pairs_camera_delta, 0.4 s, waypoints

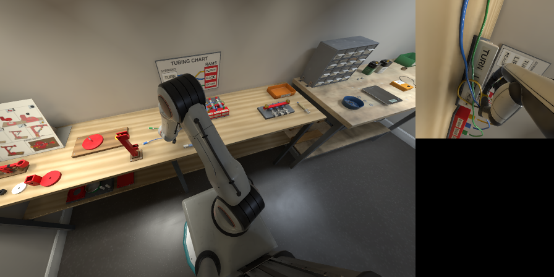R -95 -180 961, 77 -28 57, -59 -66 47, 0, tips 23 53 154, 27 79 157, 9 64 89, -14 61 79, -31 59 72. Base. Camera 1589, 0 -59 -81

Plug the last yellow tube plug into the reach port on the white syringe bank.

position x=+3 y=+7 z=+5 rotation rx=-0.3 ry=+0.2 rz=+0.0 thumb thumb_x=+3 thumb_y=+13 thumb_z=-7 index index_x=+2 index_y=-14 index_z=-8 middle middle_x=+0 middle_y=+0 middle_z=+0 ring ring_x=+0 ring_y=+0 ring_z=+0 little little_x=+1 little_y=+0 little_z=+0 | base forward=+0 left=+0 turn_left=+0.0
